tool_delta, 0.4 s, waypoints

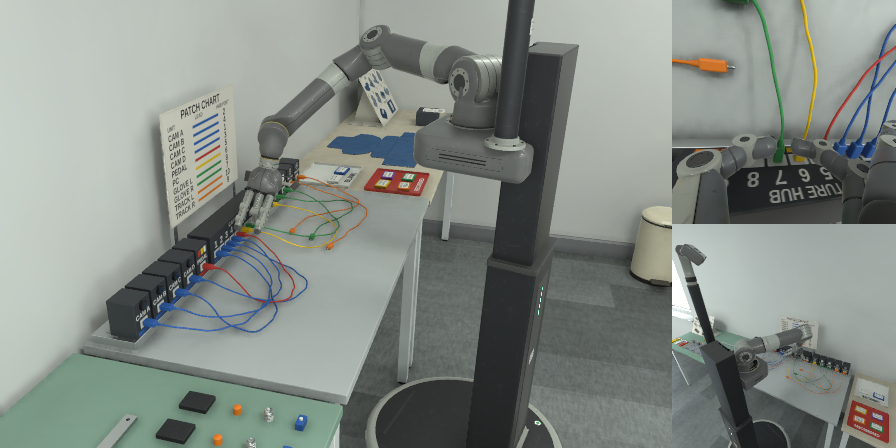R -226 759 1753, -18 97 -17, -16 -20 -97, 16, tips 0 -21 158, 30 123 158, 0 18 160, -30 121 160. Base. Camera 820, 0 40 92, 100 -1 0

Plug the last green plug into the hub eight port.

R550488460497512443501t500500501i500502498m500500500r500502498 B500500500
